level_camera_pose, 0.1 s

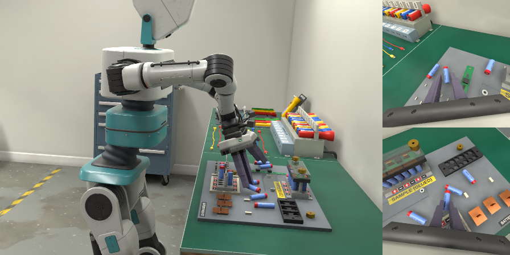R 227 504 1616, 34 91 -25, -68 6 -73, 17. L 318 496 1941, 60 71 37, 53 -1 -85, 29. Base. Camera 554, 1 19 98, 100 -5 0
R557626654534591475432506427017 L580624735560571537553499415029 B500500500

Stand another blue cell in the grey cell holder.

R556623655529595485426512434000
